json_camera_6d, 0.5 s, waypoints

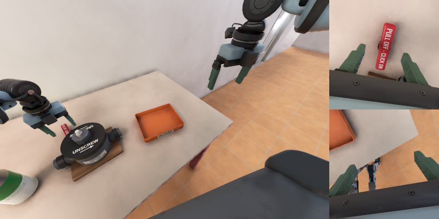R 217 -96 390, 0 70 72, 95 -22 22, 110. L -458 85 496, 0 70 72, 69 -52 50, 70. Base. Camera 463, 0 -70 -72
{"right": {"position": [0.217, -0.096, 0.390], "rotation": [-0.310, -0.683, 0.661, 0.951, -0.223, 0.215], "gripper": 0.110}, "left": {"position": [-0.458, 0.085, 0.496], "rotation": [-0.724, -0.495, 0.481, 0.690, -0.520, 0.503], "gripper": 0.070}, "base": [0.000, 0.000, 0.000]}

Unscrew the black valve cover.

{"right": {"position": [0.217, -0.096, 0.390], "rotation": [-0.310, -0.684, 0.661, 0.951, -0.223, 0.215], "gripper": 0.110}, "left": {"position": [-0.428, 0.014, 0.403], "rotation": [-0.316, -0.681, 0.660, 0.949, -0.227, 0.220], "gripper": 0.070}, "base": [0.000, 0.000, 0.000]}
